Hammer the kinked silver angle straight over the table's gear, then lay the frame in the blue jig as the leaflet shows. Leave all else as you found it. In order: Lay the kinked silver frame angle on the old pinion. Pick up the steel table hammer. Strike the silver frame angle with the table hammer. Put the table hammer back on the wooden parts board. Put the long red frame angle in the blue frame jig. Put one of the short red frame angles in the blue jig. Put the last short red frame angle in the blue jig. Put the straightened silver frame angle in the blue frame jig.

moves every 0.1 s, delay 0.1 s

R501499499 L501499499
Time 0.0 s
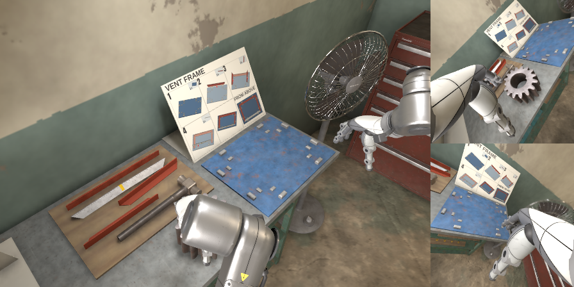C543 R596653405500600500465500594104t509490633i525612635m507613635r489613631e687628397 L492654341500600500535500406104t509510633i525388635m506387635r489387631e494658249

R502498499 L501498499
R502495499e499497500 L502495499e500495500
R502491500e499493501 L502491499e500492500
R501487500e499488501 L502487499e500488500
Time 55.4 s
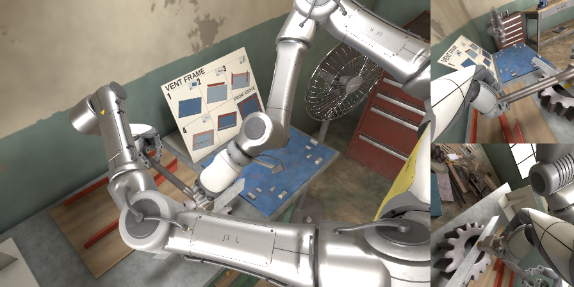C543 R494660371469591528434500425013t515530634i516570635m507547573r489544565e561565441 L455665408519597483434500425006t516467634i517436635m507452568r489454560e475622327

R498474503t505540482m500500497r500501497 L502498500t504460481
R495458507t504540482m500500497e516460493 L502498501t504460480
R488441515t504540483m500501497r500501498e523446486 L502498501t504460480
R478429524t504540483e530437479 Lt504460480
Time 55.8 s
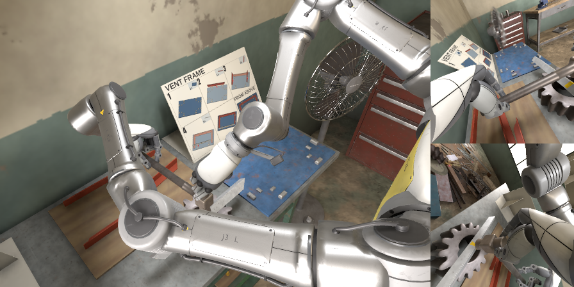C543 R492650373469591527434500425013t515530634i517570635m507548570r489545562e567551439 L455665408519597483434500425006t516467634i517436635m507452568r489454560e475622328

R466426534t504540482r499501499e529437467 L502498500t504460481
R456433542t504540482r499501499 L502499500t504460481
R449445548t504540482 Lt504460481
R446457550t504540482r500501500 Lt504460481
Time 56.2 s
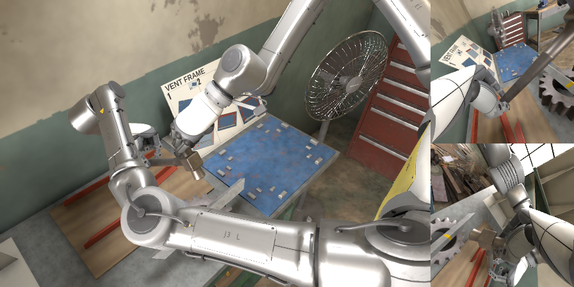C543 R477623387469591527434500425013t515530634i517570635m507548568r489546560e576528421 L454665409519597483434500425006t516466634i517436635m507452568r489454560e475622329

R453469543t504540483 Lt504460481
R467481531t504540482 Lt504460481
R483490519t504540482 Lt504460481
Rt504540482 Lt504460481
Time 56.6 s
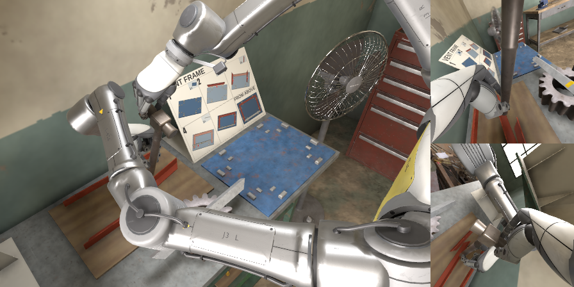C543 R459614403470591527434500425013t515530634i517570635m507548568r489547560e569528407 L454665408520597483434500425006t516466634i517436635m507452568r489454560e475621329

R502494502502500502500t504540482 Lt503460481
Rt504540482 Lt503460481
Rt504540482 Lt503460481
R502499500500500500500t501521494i503478493 Lt503460481
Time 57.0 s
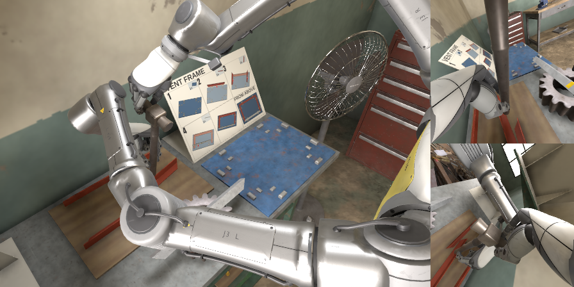C543 R458613404468591528434500425013t515530634i517570635m507548568r489547560e569528407 L454665409519597483434500425006t516466634i517436635m507452568r489454560e475621329

R502498501t500499500i500499500 Lt503460481
Ri500501500e496504503 Lt503460481
R503497500 L503497500t503460481
Rt500501500i500501500e496506506 Lt503460481
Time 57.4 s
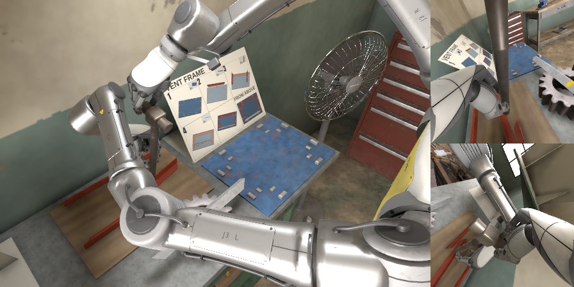C543 R458613404468591527434500425017t515527634i517572636m507548568r489547560e569528408 L454666408520597483434500425006t516466634i517436635m507452568r489454560e475622329

Rt500498500i500502500m500499502r500499502 Lt503460481
Rt499496500i499506500m500499506r500498506 Lt503460481
Rt499493500i500508500m500498508r501497507 Lt503460481
R512506492t499492500i500510500m500499508r501498507 Lt503460481
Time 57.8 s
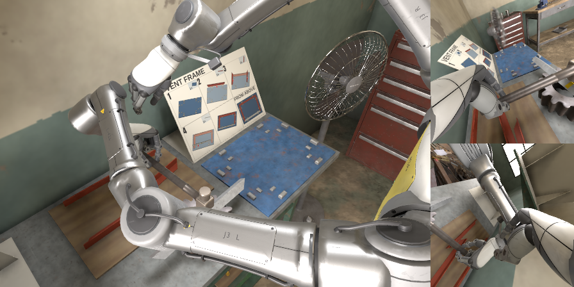C543 R459613404468591528434500425019t515526634i517574636m507547571r489546563e569529410 L455665408519597483434500425006t516466634i517436635m507452568r489454560e475622329

R531514475r500499505 Lt503460481
R547517462m499501503 Lt503460481
R553518456 Lt503460481
R552519456500500500500r500500501 Lt503460481
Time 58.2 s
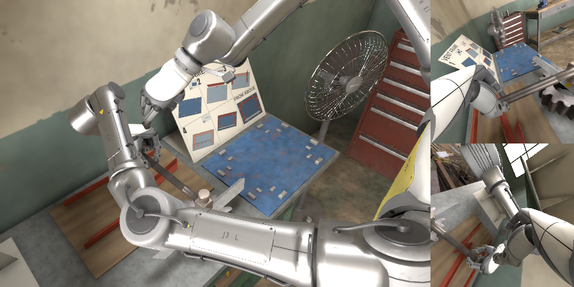C543 R471619393468591528434500425031t513518634i517584636m507547579r489543571e577527422 L454665408519597483434500425006t516466634i517436635m507452568r489454560e475621329

R550521457m500500501 Lt503460481
R543527463e493520521 Lt503460481
R534536471e484530519 Lt503460481
R522548481e474544520 Lt503460481
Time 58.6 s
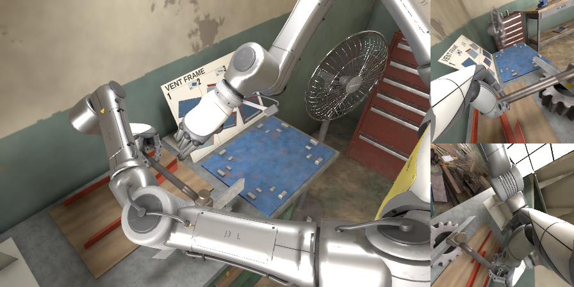C543 R489627378468590528433500425031t513518634i517584636m506547580r489543571e577533431 L454665409519597483434500425006t516466634i517436635m507452568r489454560e475621329

R511559492e468558522 Lt503460481
R504551498e474551517 Lt503460481
R502526500 Lt503460481
Lt503460481
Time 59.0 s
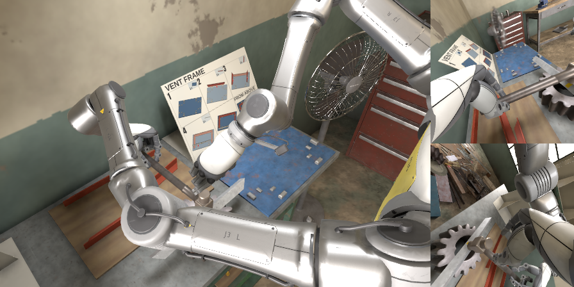C543 R494650373469591528433500425031t513518634i517584636m506547580r489543571e565554439 L454666409519597483434500425006t516466634i517436635m507452568r489454560e475622329

R503498499 Lt503460481
Lt503460481
R500504501t501503500i500496500 Lt503460481
R498512501t501505500i500495500 Lt503460481
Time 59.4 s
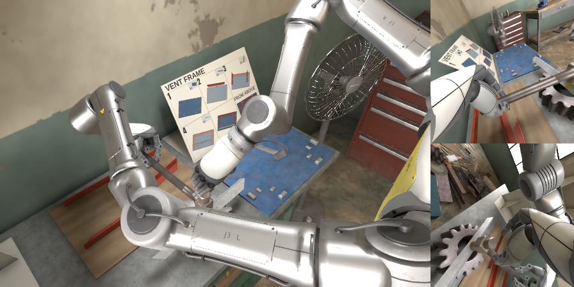C543 R495650372468591528434500425031t513518634i517584636m506547580r489543571e565554439 L454665408519597483434500425006t516466634i517436635m507452568r489454560e475621329

R498519500i500495500 Lt503460481
R500523499t501504500i500494500 Lt503460481
R501519499t501503500i500494500 Lt503460481
R502509500t500503500i499494500 Lt503460481
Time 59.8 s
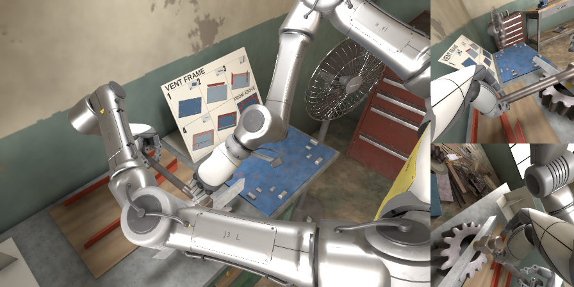C543 R493658372469591528434500425023t514523634i517578636m506547580r489543571e562561440 L454665408519597483434500425006t516466634i517436635m507452568r489454560e475622329

Rt500504500i499494500 Lt503460481
Rt501504500i500494500 Lt503460481
Rt501504500i501493499 Lt503460481
Rt500506499i501491498 Lt503460481
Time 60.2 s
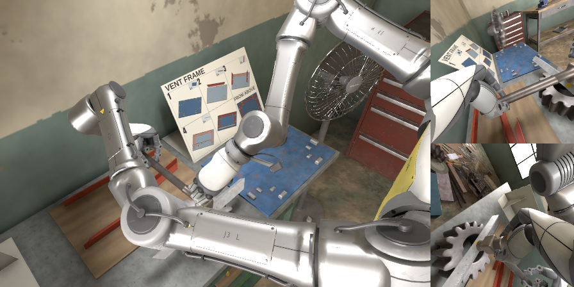C543 R493660372468591528434500425016t515527634i516571636m506547580r489543571e561564441 L454665408519597483434500425006t516466634i517436635m507452568r489454560e475621329

Rt502522493i504476491m500500497r500500497 Lt503460481
Rt504537485i506464483 Lt503460481
Rt505541483i508460480m500500496r500500497 Lt503460481
Rt505540483m500500497r500500497 Lt503460481
Rt504540483m500500497r500500497 Lt503460481
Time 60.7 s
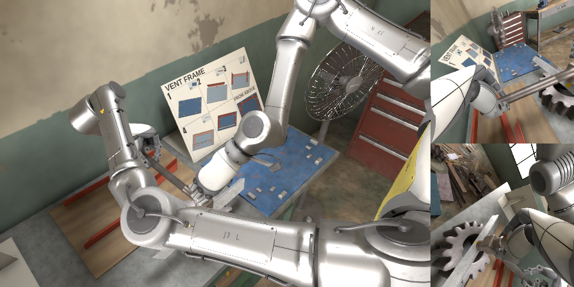C543 R493660372469591528434500425013t515529634i517569636m507547577r489543568e561564441 L454665408519597483434500425006t516466634i517436635m507452568r489454560e475622329

Rt505540483i508460480m500500497r500500497 Lt503460481
R501495500t505540483m500500497r500501497 Lt503460481
R501488501t505540483m500500497r500501497 Lt503460481
R499475503t505540482m500500497r500501497 Lt503460481
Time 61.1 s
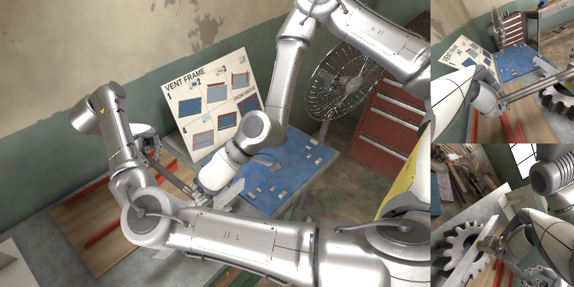C543 R493660372469591528434500425013t515529634i517569635m507547573r489544564e562564441 L454665408519597483434500425006t516466634i517436635m507452568r489454560e475622329

R497458506t505540482m500500497e516461492 L504497499t503460481
R491443512t505540482m500501497r500501498e523446486 L505496498t503460481
R482428520t505539483 L506496496t503460481
R470426531t504539483r500502499 Lt503460481
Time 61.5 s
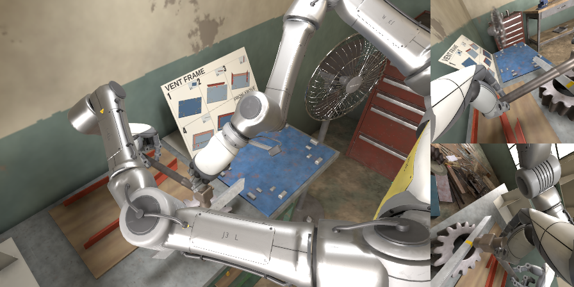C543 R491646375469591527434500425013t515529634i517570636m507548569r489545561e568550438 L454665409519597483434500425006t516466634i517436635m507452568r489454560e475622329

R459433539t504539483 L504498497t503460481
R452446545t505539483 Lt503460481
R448457548t505539483 Lt503460481
R455469543t505539483e480499454 Lt502460481
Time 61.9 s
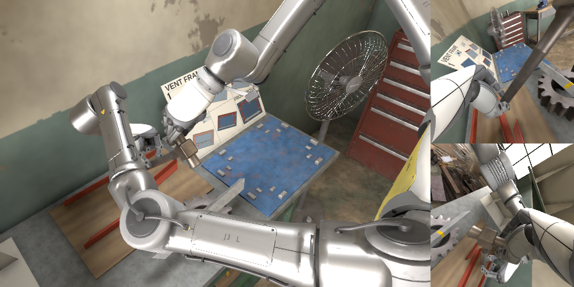C543 R476621389469591526434500425013t515529634i517569636m507548568r489547560e577527422 L455665408519597483434500425006t516466634i517436635m507452568r489454560e475622328

R468481531t505539483e480510476 Lt502460481
R484490519t505539483e485511491 Lt502460481
R496493509t505540483e491506496 Lt502460481
R502494502t505540483e495503498 Lt502460481
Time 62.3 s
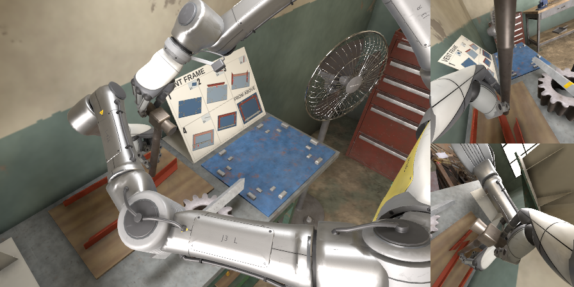C543 R460613402469591527434500425014t515529634i517569636m507548568r489547560e571528410 L455665408519597483434500425006t516466634i517436635m507452568r489454560e475622328

Rt505540483e495503498 Lt502460481
Rt505540482 Lt502460481
Rt505540482 Lt502460481
R502499501t502521494i503478493 Lt502460481
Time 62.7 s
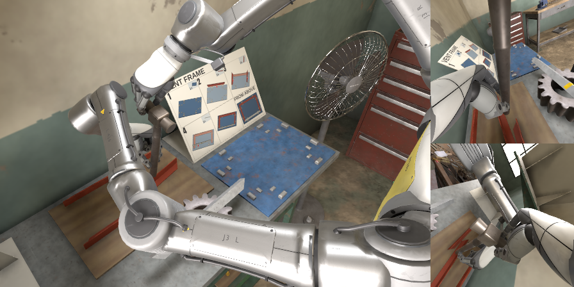C543 R460613403469591527434500425013t515529634i517569636m507548568r489547560e571528410 L455664408519597483434500425006t516466634i517436635m507452568r489454560e475622327

R503498501t500500501i500499500 Lt502460481
Rt500499500i500501500 Lt502460481
R503497500 Lt502460481
Rt500501499i500501500 Lt502460481
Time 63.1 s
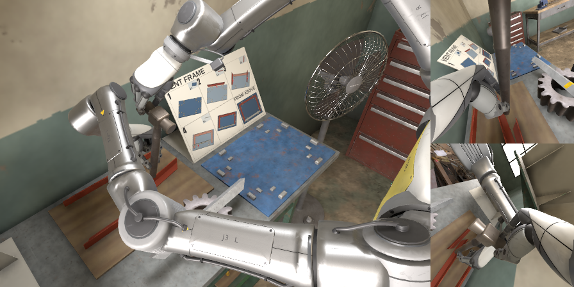C543 R460613403468591527434500425017t515527635i517571636m507548568r489547560e571528410 L455665408519597483434500425006t516466634i517436635m507452568r489454560e475622327

R503500499t500499500i500502500m500500502r500499503 Lt502460481
Rt499496500i499506500m500499506r500499505 Lt502461481i508537479
Rt499493500i500508500m500500506r500499506 Lt502461481
R514507490t499491500i500510500m500500503r500499506 Lt502460481
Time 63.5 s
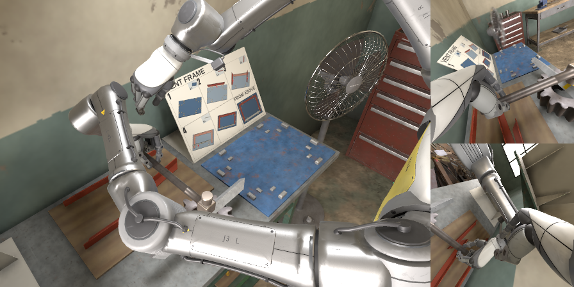C543 R460612403468591528434500425018t515526634i517574636m507548571r489546563e571528410 L456664407519597483434500425006t516466634i517436635m507452568r489454560e475622327

R537518469m500500502r500498505 L501499501t502460481
R557524451m500499506r500498504 Lt502460481
R565524445t500499500 Lt502460481
R560528449 Lt502460481
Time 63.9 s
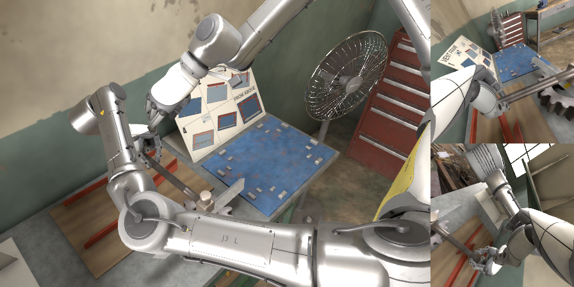C543 R473619391468591528433500425031t513518634i517583636m507547576r489544570e577527420 L455665407519597483434500425006t516466634i517436635m507452568r489454560e475622327

R551537456 Lt502460481
R535551468e474544524 Lt502460481
R518567483e465561523 Lt502460481
R507560494e470558518 Lt502460481
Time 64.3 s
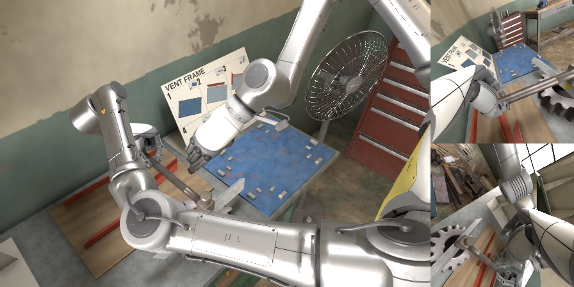C543 R495638372468590528434500425031t513518634i517584636m507547580r489543571e569546437 L455664408519597483434500425006t516466634i517436635m507452568r489454560e475622328

R504532499 Lt502460481
R503507500 Lt502460481
Lt502460481
Lt502460481
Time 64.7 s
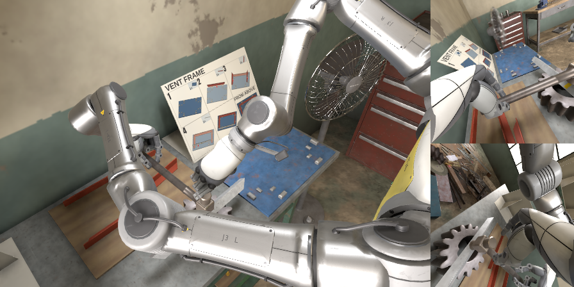C543 R495651372468591528434500425031t513518634i517584636m507547580r489543571e565554440 L455665408519597483434500425006t516466634i517436635m507452568r489454560e475622327

R500504500t501504500i500496499 Lt502460481
R498513499t501505500i500494499 Lt502460481
R498520499t501505500 Lt502460481
R500523499t501504500i500496500 Lt502460481
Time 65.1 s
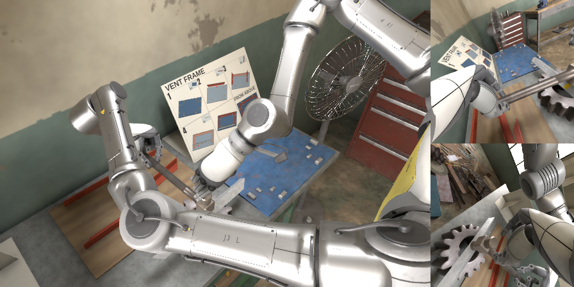C543 R495653371469591528434500425027t514521634i517580635m507547580r489543571e564557440 L455665408519597483434500425006t516466634i517436635m507452568r489454560e475622327

R502518499t500503500 Lt502460481
R502508500t500503500i499497500 Lt502460481
R502501500t500504500i499497500 Lt502460481
Rt501504500i500497500 Lt502460481
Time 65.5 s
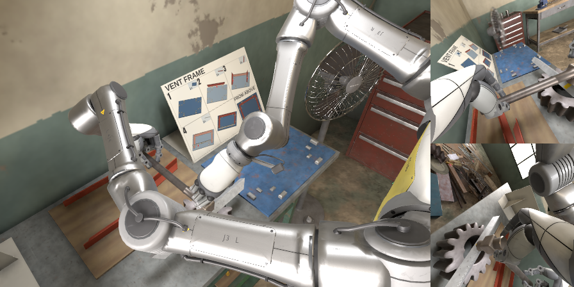C543 R494660371469591528434500425020t514525634i517576635m507547580r489543571e561565441 L455665408519597483434500425006t516466634i517436635m507452568r489454560e475622327

Rt501504500i500496500 Lt502460481
R502499500t501504500i500496500 Lt502460481
Rt500499500i500499500 Lt502460481
Rt501514496i502486496m500500499r500500499 Lt502460481
Rt503530490i505472490m500500497r500500497 Lt502460481
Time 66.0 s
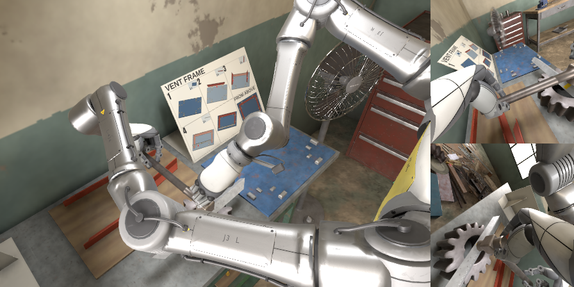C543 R494660371469591528434500425016t515528634i516573635m507547580r489543571e561565441 L455665408519597483434500425006t516466634i517436635m507452568r489454560e475622327

Rt505541482i507462482m500500496 Lt502460481
Rt505539483r500500497 Lt502460481
Rt504539483i505462482m500500497r500500497 Lt502460481
R502496500t505539483i507462482m500500497r500500497 Lt502460481
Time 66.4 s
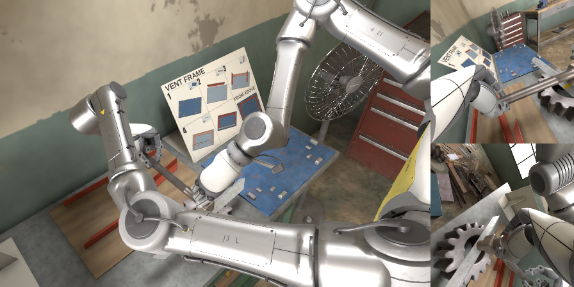C543 R494660371469591528434500425012t515531634i517572635m507547575r489543567e561565441 L455665408519597483434500425006t516466634i517436635m507452568r489454560e475622327

R501490500t505538483m500500497r500501497 Lt502460481
R499479502t504539483m500500497r500501497 Lt502460481
R497465505t505539482m500500497r500501497e513468495 L502497500t502460481
R494453511t505539482m500500497r500501497e519456492 L502497500t502460481
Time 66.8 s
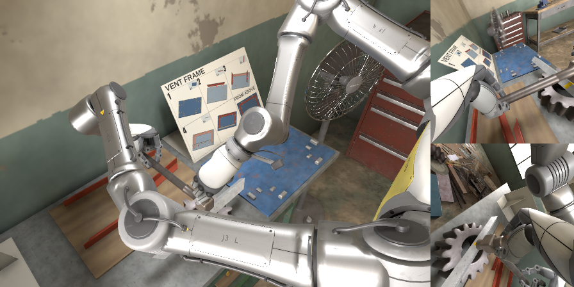C543 R493656372469591527434500425012t515531634i516571635m507547572r489544563e562562441 L455665408519597483434500425006t516466634i517436635m507452568r489454560e475622327

R489442516t504539482m500501497e524449487 L503497500t502460481
R483440520t504538482r500501499e525450483 L503498500t501460481
R479447522t504538483m500501499r500501499e521456478 L502498500t501460481
R481460520t504538483e514468478 Lt501460481
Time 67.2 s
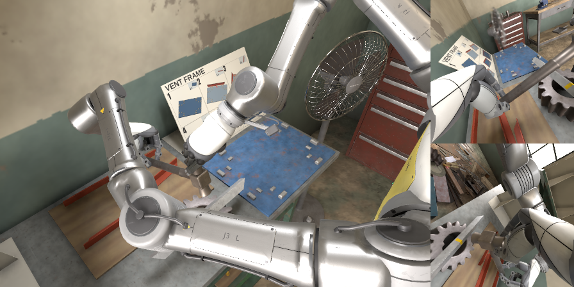C543 R488635378469591527434500425012t515531634i516572635m507548568r489546561e572543437 L455664408519597483434500425006t516466634i517436635m507452568r489454560e475621328

R487473514t504538483e508480483 Lt501460481
R494484508t504538483e502491489 Lt501460481
R499491503t504538483e499497494 Lt501460481
Rt504538483e498499496 Lt501460481
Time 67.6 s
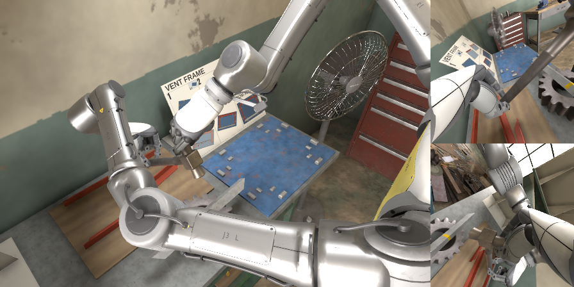C543 R482627383469591527434500425012t515531634i516572635m507548568r489546560e576533431 L454664408519597483434500425006t516466634i517436635m507452568r489454560e475621329

Rt504538483 Lt501460481
Rt504538483 Lt501460481
Rt504538483 L503499499t500479493i504520492
Rt504538483 Lt500501500i500501500
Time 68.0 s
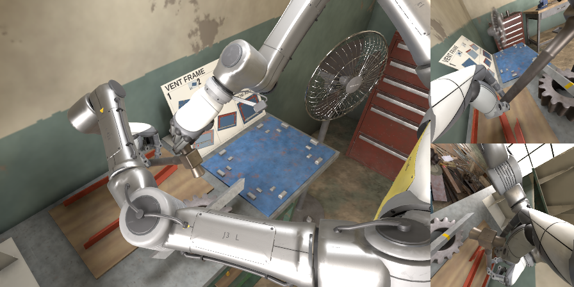C543 R482626383469591527434500425012t515531634i516572635m507548568r489546560e577533430 L455664408519597483434500425006t516466634i517436635m507452568r489454560e475621328

Rt504538483 Li499500500
Rt504538483 Li499500500
Rt504538483 Lt500499500i500500499
Rt504538483 Lt500500499i500499499
Rt504538483 Lt500504499i500496499m500500501r500500501
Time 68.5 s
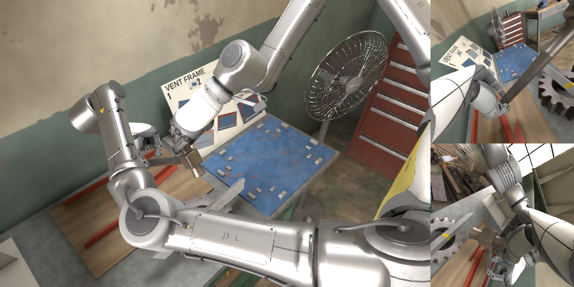C543 R482626383469591527434500425012t515531634i516572635m507548568r489546560e577533431 L455664408519597483434500425010t515469634i517434635m507452568r489454560e475621328

Rt504538483 Lt499505500i499493500m500501505r500502505
Rt504538483 Lt499503501m500501504r500501506
Rt504538483 Lt500500501i500498501m499501508r500501506
R503497499t503538483 Lr500501505
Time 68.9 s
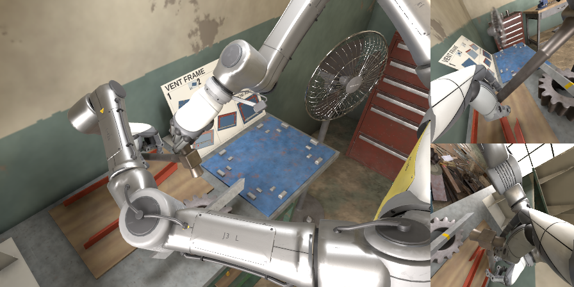C543 R482626383469591528434500425012t515531634i516572635m507548568r489546560e577533430 L455664408519597483434500425017t515473634i516427635m507453572r489455565e475621328

R504498499t503538483 Lm500500505r500501504
R505499498t503538483 Lt500499500r500501503
R505500497t503538483 Lm500500502
R505500497t503538483
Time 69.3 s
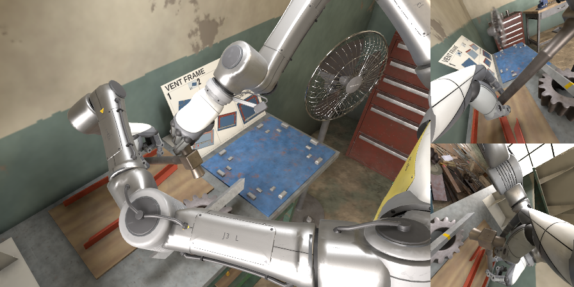C543 R483627383469591528434500425012t515531634i516572635m507548568r489546560e576534431 L455664408519597483434500425015t515472634i517427636m507453579r489457571e475621328

R505500498t503538483
Rt503538483
R504497499t503538483
Rt503538483
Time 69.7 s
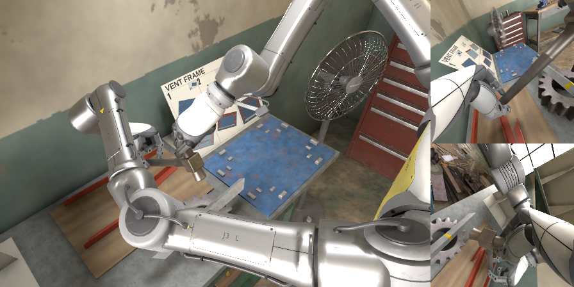C543 R483629382469591528434500425012t515531634i516572635m507548568r489546560e576535432 L455664408519597483434500425015t515471634i517427636m507453579r489457571e475621328

Rt503538483
Rt503538483
Rt503538483 L502499500
Rt503538483
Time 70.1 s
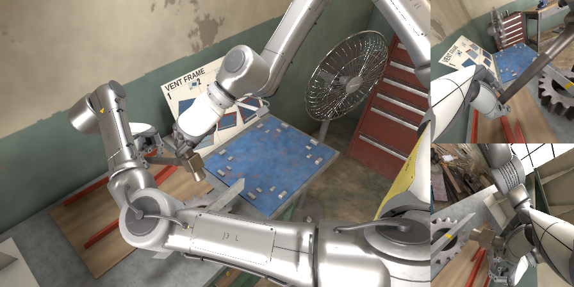C543 R484629382469591528434500425012t515531634i516572635m507548568r489546560e576535432 L455664408519597483434500425015t515471634i517427636m507453579r489457571e475621328

Rt503538483
R502497499t503538483
R502498499t503538483
R503499500t503538483
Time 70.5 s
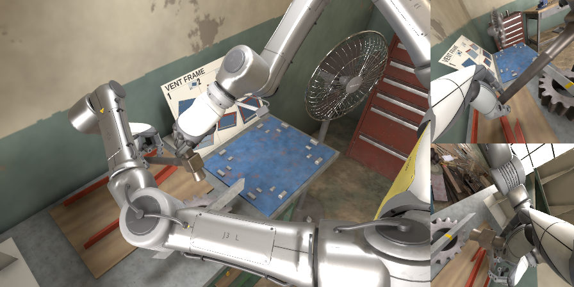C543 R483629382469591528434500425012t515531634i516572635m507548568r489546560e576535432 L455664408519597483434500425015t515471634i517427636m507453579r489457571e475621328

R503499500t503538483
Rt503538483
Rt503538483
Rt503538483
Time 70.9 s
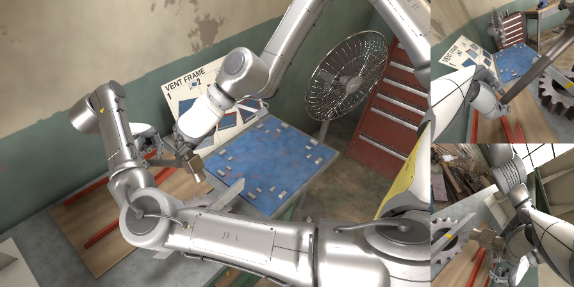C543 R483630382469591528434500425012t515531634i516572635m507548568r489546560e575536433 L455664408519597483434500425015t515471634i517427636m507453579r489457571e475621328

Rt503538483
Rt503538483
Rt502538483
Rt502538483
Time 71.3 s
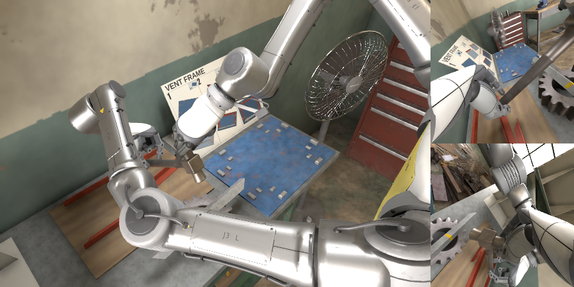C543 R483630382469591528434500425012t515531634i516572635m507548568r489546560e575536433 L455664408519597483434500425015t515471634i517427636m507453579r489457571e475621328

Rt502538483 L503498499
Rt502538483 L504498499
Rt502538483
Rt502538483
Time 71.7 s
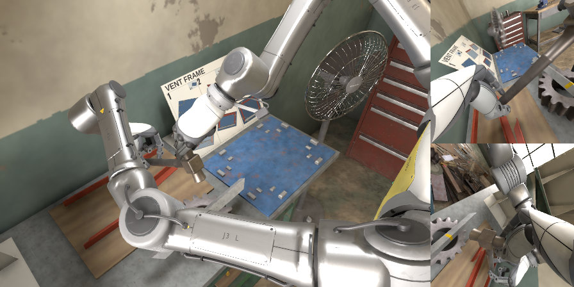C543 R483630382469591528434500425012t515531634i516572635m507548568r489546560e575536433 L455664408519597483434500425015t515471634i517427636m507453579r489457571e475621328

Rt502538483
Rt502538483
Rt502538483
R502495500t502538483
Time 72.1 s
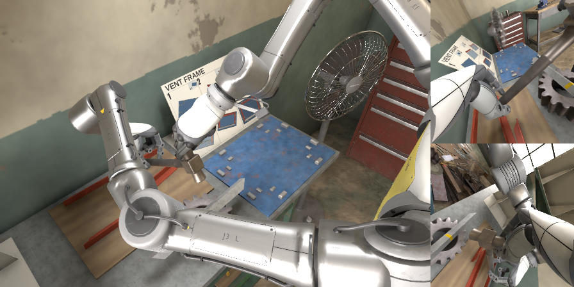C543 R483630382469591528434500425012t515531634i516572635m507548568r489546560e575536433 L455664408519597483434500425015t515471634i517427636m507453579r489457571e475622328

R502494500t502538483
R502493500t502538483
R502493500t502538483
Rt502538483
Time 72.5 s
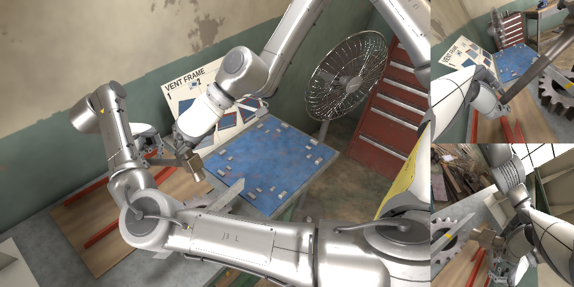C543 R483629383469591528434500425012t515531634i516572635m507548568r489546560e575535432 L455664408519597483434500425015t515471634i517427636m507453579r489457571e475622328

R503495500t502538483
Rt502538483
Rt502538483
Rt502538483
